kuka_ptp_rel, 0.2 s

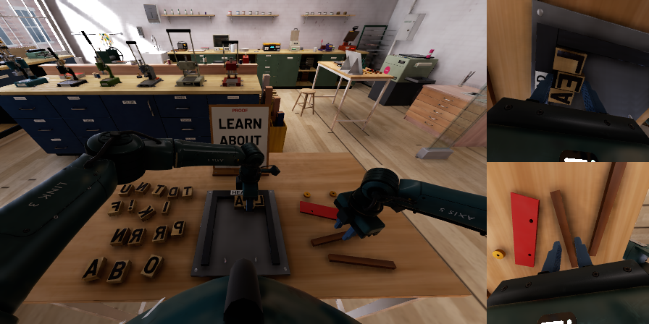R joints 65 72 -84 121 -106 79 -52, 359 -304 53, 0 0 -100, -98 -21 0, 27. L joints 85 5 -106 74 -90 73 160, 479 -21 41, 0 0 -100, -100 -1 0, 55. Torso joints 476. Base. Head 0 40. Camera 114 0 534, 77 0 -64, 0 -100 0

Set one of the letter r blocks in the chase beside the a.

L: PTP_REL {A1 -0.20, A2 -0.44, A3 0.18, A4 -1.80, A5 0.29, A6 0.13, A7 -1.37}
